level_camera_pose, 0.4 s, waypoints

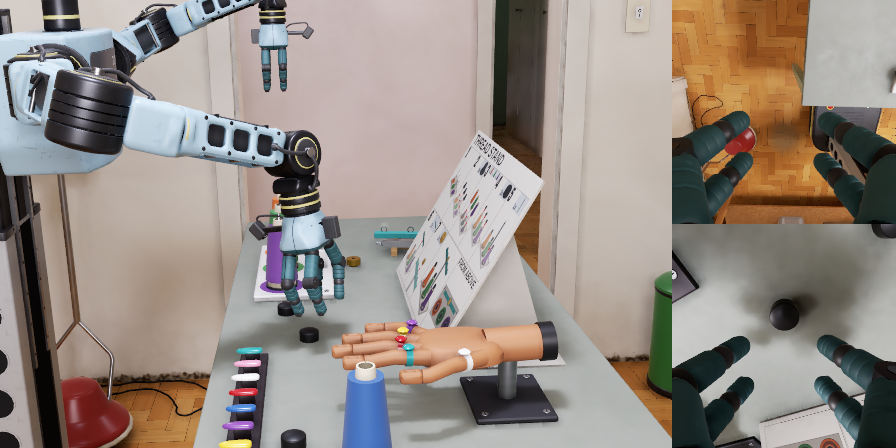R -37 442 1170, 15 99 -7, 40 0 92, 49, tips 18 -33 131, 19 33 131, -19 33 131, -19 -33 131. L -144 200 1919, 0 100 0, 6 0 -100, 50, tips 19 33 131, 19 -33 131, -19 -33 131, -19 33 131. Base. Camera 510, -1 27 96, 100 3 0
R491610542515599493540500592049t500500500i500500500m500500500r500500500 L464550730500600500506500400050t500500500i500500500m500500500r500500500 B500500500

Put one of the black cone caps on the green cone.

R491615543516598493540501592035t500505500i500493499m500494499r500506499
